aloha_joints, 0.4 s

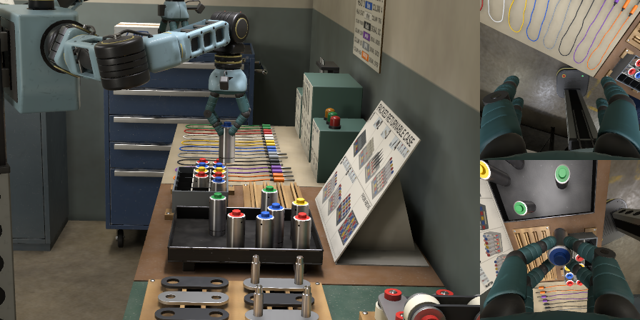R joints 64 93 -53 121 -84 99 59, 366 -395 230, 0 -1 -100, -86 51 -1, 9, tips 19 -12 130, 19 13 131, -19 15 131, -19 -14 131. L joints 124 41 -104 95 -64 97 -37, 465 172 337, 0 0 -100, 0 -100 0, 112, tips 19 66 131, 19 -66 131, -19 -66 131, -19 66 131. Torso joints 702. Base. Camera -364 -1911 603, 43 86 -26, 90 -44 3
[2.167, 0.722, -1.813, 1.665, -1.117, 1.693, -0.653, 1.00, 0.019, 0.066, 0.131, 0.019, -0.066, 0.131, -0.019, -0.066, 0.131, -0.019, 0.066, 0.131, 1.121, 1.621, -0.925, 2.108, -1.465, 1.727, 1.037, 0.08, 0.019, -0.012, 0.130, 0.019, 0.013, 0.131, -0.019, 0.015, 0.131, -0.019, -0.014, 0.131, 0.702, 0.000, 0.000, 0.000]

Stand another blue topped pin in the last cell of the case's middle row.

[2.165, 0.724, -1.814, 1.672, -1.120, 1.688, -0.650, 1.00, 0.019, 0.066, 0.131, 0.019, -0.066, 0.131, -0.019, -0.066, 0.131, -0.019, 0.066, 0.131, 1.050, 1.494, -0.993, 2.336, -1.565, 1.637, 1.272, 0.00, 0.018, -0.003, 0.126, 0.019, -0.006, 0.122, -0.019, -0.003, 0.123, -0.019, 0.005, 0.122, 0.704, 0.000, 0.000, 0.000]
